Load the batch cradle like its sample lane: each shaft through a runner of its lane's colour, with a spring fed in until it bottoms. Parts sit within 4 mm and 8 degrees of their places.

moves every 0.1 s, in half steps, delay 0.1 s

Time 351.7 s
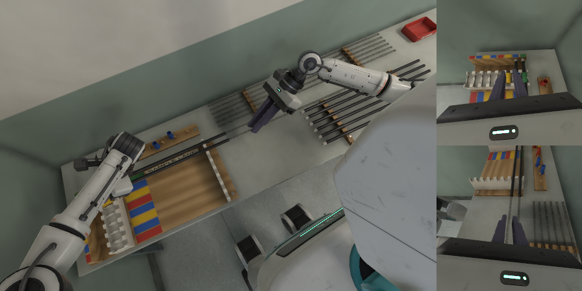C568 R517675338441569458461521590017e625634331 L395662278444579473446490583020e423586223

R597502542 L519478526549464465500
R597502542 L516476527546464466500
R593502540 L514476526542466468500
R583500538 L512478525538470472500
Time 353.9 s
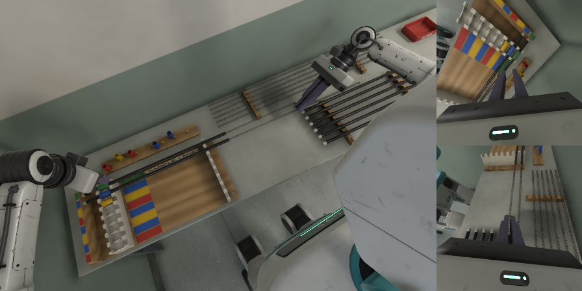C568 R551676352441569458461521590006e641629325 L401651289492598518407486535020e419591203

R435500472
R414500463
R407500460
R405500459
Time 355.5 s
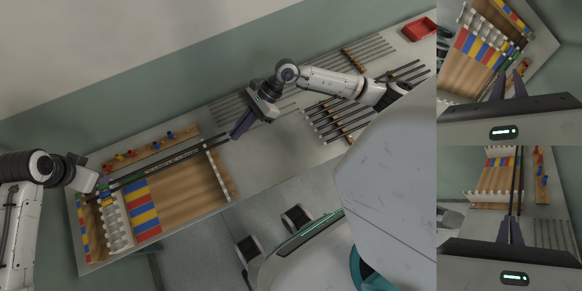C568 R495675328442570458461521590006e606637334 L401651289492598518407486535020e419591203

hold
R497500498500500500511
hold
hold
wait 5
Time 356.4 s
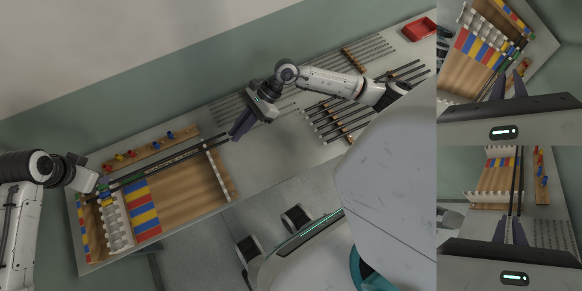C568 R495675328442569458461521590017e605637334 L401652289492598518407486534020e419591203

R505490503
R514474512
R533462522502500501500
R557460526
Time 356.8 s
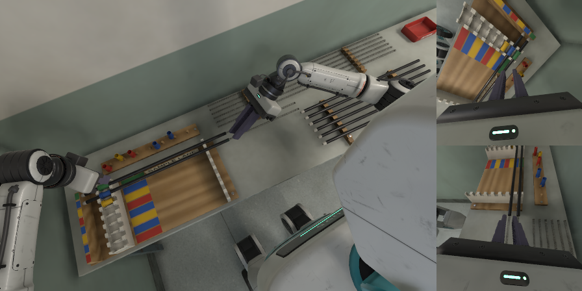C568 R498671330441570459461520590017e609635335 L401652289492598518407486534020e419591203

R582468525502500504500
R606484521502500504500
R618496517502500504500
R620498517504500505500
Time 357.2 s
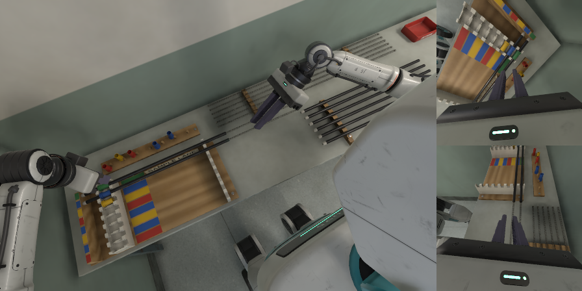C568 R520666335439569461461517590017e629631331 L401651289492598518407486535020e419591203

R622500518504500505500
R621500520502498504500
R621498520502498504500
R622498518504500505500
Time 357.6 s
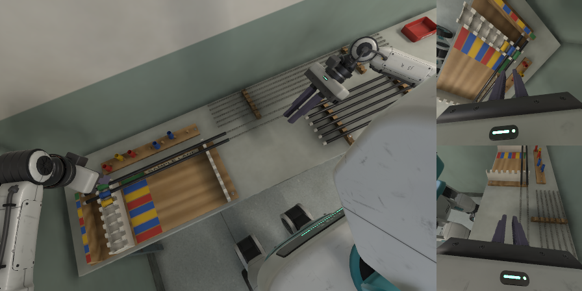C568 R547666340436568463460513591017e651623320 L401652289492598518407486535020e419591203

R620502517505500503500
R619504519503498502500
R620508517502498504500
R622512515502500504500
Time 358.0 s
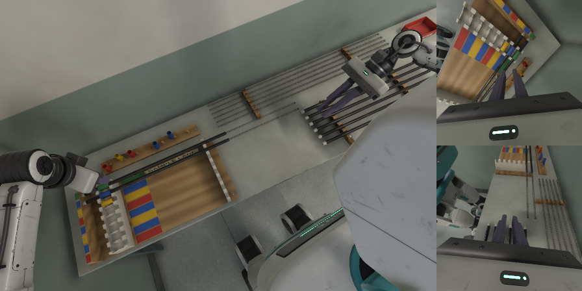C568 R575666343434566465460508591017e664608308 L401652289492598518407486535020e419591203

R622516515503500502500
R619518516505498503500
R618522513505498503500
R619524511503500502500
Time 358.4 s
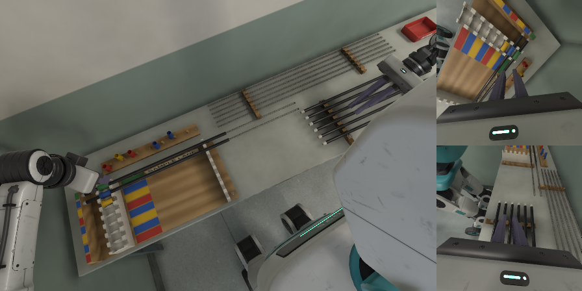C568 R601670347432565467460504592017e667598302 L401652289492598518407486535020e419591203

R618524513503500502500
R615524514503498502500
R602522509503498502500
R583520509
